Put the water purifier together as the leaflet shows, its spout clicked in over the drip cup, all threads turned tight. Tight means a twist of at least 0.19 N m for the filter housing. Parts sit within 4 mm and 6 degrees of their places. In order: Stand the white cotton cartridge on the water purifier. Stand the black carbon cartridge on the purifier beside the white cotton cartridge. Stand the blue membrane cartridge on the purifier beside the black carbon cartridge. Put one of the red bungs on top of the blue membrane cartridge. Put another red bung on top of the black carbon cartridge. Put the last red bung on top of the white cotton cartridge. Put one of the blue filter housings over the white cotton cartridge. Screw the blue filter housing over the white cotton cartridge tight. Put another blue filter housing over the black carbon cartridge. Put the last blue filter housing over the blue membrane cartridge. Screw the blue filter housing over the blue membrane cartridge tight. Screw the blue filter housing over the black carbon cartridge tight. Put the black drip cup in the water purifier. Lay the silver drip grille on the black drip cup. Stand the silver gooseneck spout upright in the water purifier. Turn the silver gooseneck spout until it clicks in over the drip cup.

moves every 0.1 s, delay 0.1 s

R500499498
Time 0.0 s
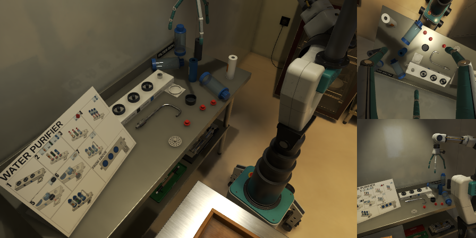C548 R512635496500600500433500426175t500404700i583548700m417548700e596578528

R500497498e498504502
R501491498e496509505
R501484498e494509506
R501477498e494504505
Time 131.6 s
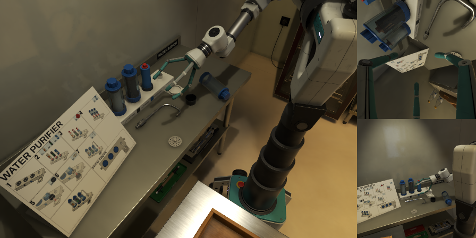C548 R487673449432547444572525435117t500434700i557532699m444533699e599610544

R544503523511460497500
R545504529515462497500
R544503533519464497500
R543502536524466497500
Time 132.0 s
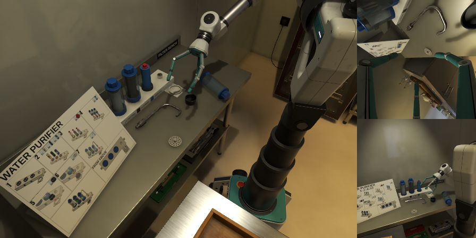C548 R505675457464558426593530478118t500434700i557532699m444533699e604599547

R543502538528469497500
R542502540532473498500
R543503542534476499500
R544505543536480501500
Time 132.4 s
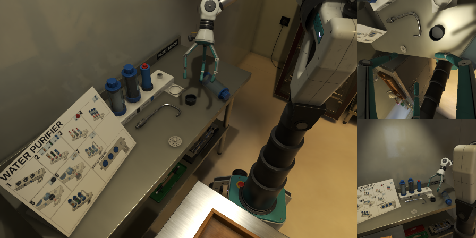C548 R522677471491580441594527522118t500434700i557532699m444533699e606592548

R546509544537483501500
R545516544536486501500
R543524541533489500500
R532531531526491499500
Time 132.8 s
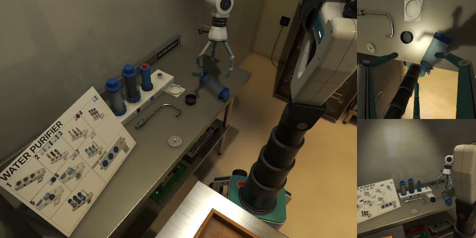C548 R539682489497598478586513550118t500434700i557532699m444533699e614588548

R521534520519492498500
R510531509511495498500
R504525503
R501514500
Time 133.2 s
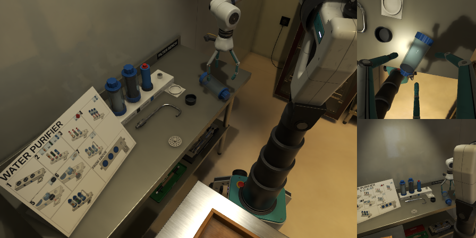C548 R547694498500600499581501558118t500434700i557532699m444533699e613589548

R501506499501500500500
hold
hold
hold
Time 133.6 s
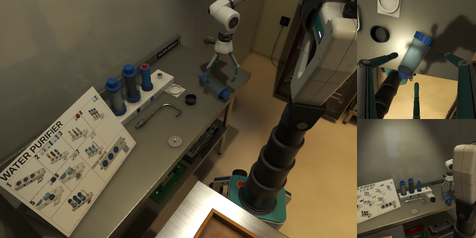C548 R547697498500600500581500558118t500434700i557532699m444533699e611590548

hold
hold
R500507498
R499516498
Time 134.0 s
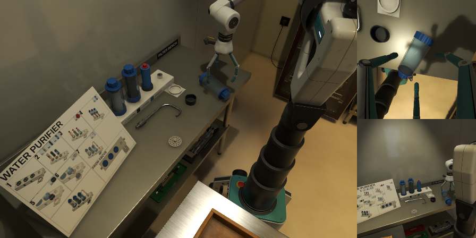C548 R547697498500600500581500558118t500434700i557532699m444533699e611590548

R500526499500499500500
R500530499
R501530499e489507499
R501525498e490506499
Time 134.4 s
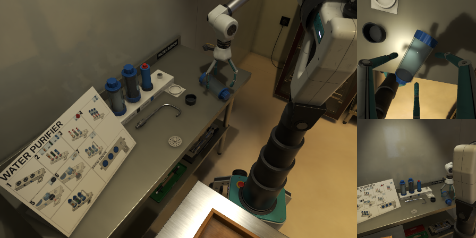C548 R547706498500600500581500559118t500434700i557532699m444533699e608593548

R500515499e494501500
R500506499e499500500
hold
hold
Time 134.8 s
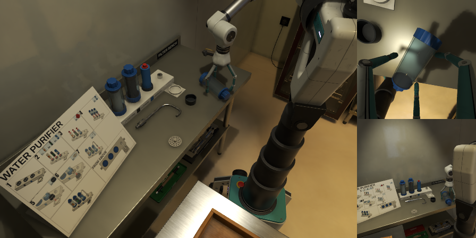C548 R546712498500600500581500559118t500434700i557532699m444533699e605594547

hold
Rt500514500i490494500m510494500
Rt500520500i488493500m512493500
Rt500520499
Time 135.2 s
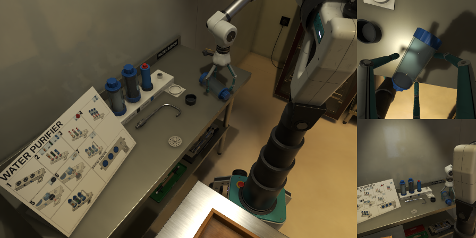C548 R546712498500600500581500559103t500443700i551529699m449529699e605594547

Rt500516500
Rt500517499i496497500m502498500
Rt500518498i495495500m503495500
Rt500520497i494490500m504491500
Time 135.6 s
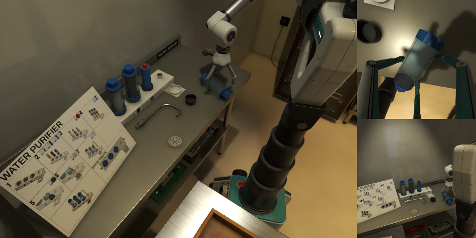C548 R546712498500600500581500559089t500456700i546530699m454530699e605594547

Rt500520497i493485500m505487500
Rt500519497i492481499m506483500
Ri490479498m508480499
hold
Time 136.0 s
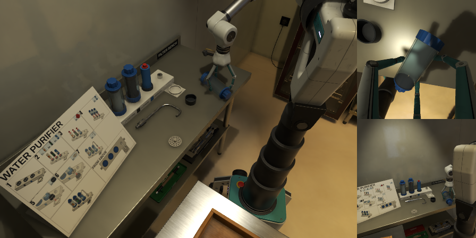C548 R547712498500600500581500559088t500456700i545529700m455529700e605594547

hold
R500488498
R500476499499502501500
R501461500495508503500
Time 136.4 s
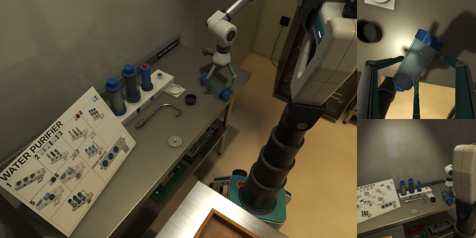C548 R546710498500600500581500559087t500454700i545527699m454526700e605594547

R502452501489515506500
R502448502485521508500
R500448502482524509500
R499451501481526509500
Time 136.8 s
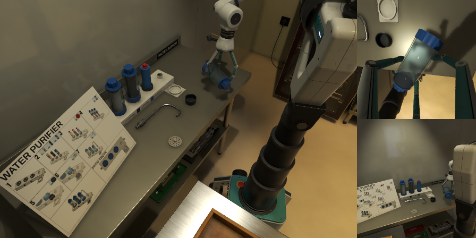C548 R546694498492599488590512542087t500454700i545527699m454526700e620588547

R498453501480526509500
R497455501480526509500
R496457501480526510500e553490478
R494460500480526510500e549495477
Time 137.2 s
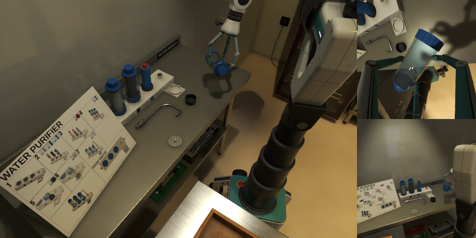C548 R544677497475592470596528507087t500454700i545527699m454526700e641581542

R492461499480525510500e545498477
R491463499479525509500e540500478
R489463498479525509500e538503478
R487464498479525510500
